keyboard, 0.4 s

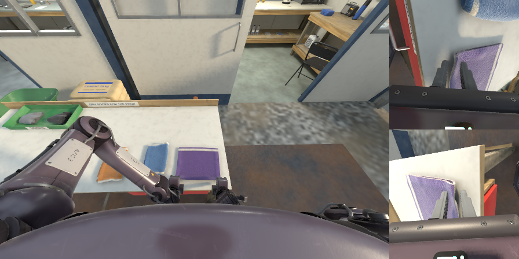R 128 737 177, 2 81 59, -4 59 -80, 22. L -94 738 185, 3 81 59, 4 -59 80, 22. Base. Head 0 54. Camera 1595, 0 81 58, 100 0 0

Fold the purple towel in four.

R> a2 r36 w10 k8 e2 j2 L> d2 r37 w3 k8 q2 l1
